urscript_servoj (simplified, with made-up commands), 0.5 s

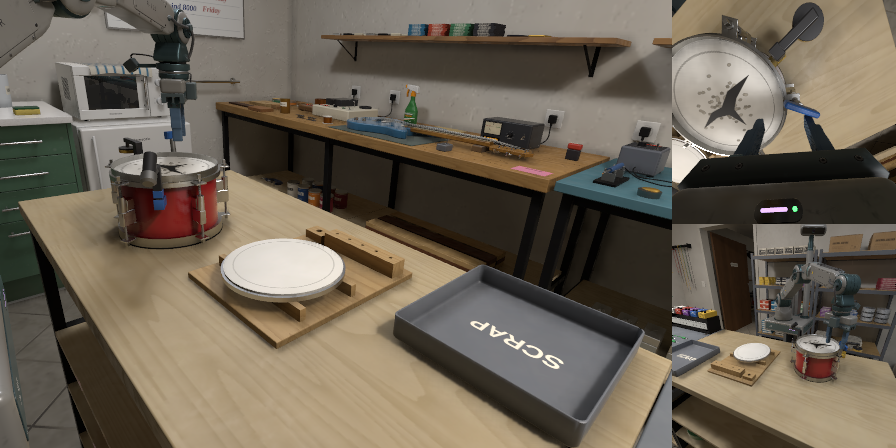R joints -45 55 2 48 -2 77 72, 540 484 196, 0 -1 -100, 44 90 0, 56. Torso joints 571. Base. Camera 198 -491 381, 60 70 -37, 77 -63 6
servoj([-0.7789, 0.9569, 0.0334, 0.8347, -0.0345, 1.3521, 1.2649])
rq_move(124)
set_torso([0.571])
set_base([0.000, 0.000, 0.0000])

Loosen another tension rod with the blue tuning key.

servoj([-0.8425, 0.9152, 0.0091, 0.9155, -0.0192, 1.3080, 1.4277])
set_base([0.000, 0.000, 0.0004])
